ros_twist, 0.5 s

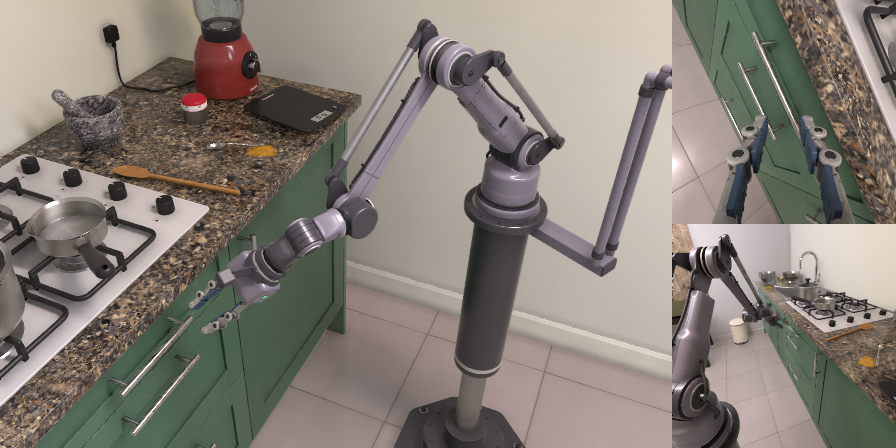R 643 -116 115, 59 -43 -68, -5 -86 50, 35. Camera 980 680 929, -49 -63 -60, -79 62 0

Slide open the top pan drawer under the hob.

twist: {linear: {x: 0.076, y: -0.026, z: -0.064}, angular: {x: -0.54, y: 0.29, z: 0.60}}
gripper: {position: 0.035}
